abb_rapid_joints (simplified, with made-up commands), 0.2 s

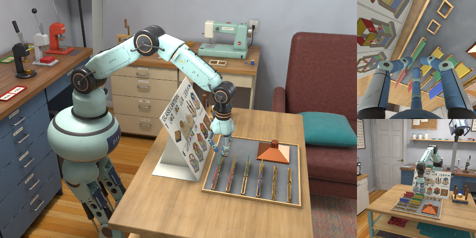R joints 11 46 73 2 56 -12, 598 -119 948, 0 1 -100, 100 -1 0, 21, tips 0 -18 147, 16 9 147, -16 9 147. Torso joints 306. Base. Camera 742 -1400 1780, -21 85 -48, 97 24 0
MoveAbsJ [11.3,45.6,72.6,1.9,56.2,-11.8], v10, fine, tool0;
g_MoveTo 20.6;
Set_thumb [0.0,-18.2,146.7];
Set_index [15.9,9.1,146.8];
Set_middle [-15.9,9.0,146.9];
Set_torso [305.6];
Set_base [0.0,0.0,0.0];

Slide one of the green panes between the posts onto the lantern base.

MoveAbsJ [11.3,45.9,72.6,1.7,55.6,-11.8], v30, fine, tool0;
Set_thumb [0.0,-18.4,147.1];
Set_index [15.6,9.6,146.8];
Set_middle [-15.6,9.4,147.1];
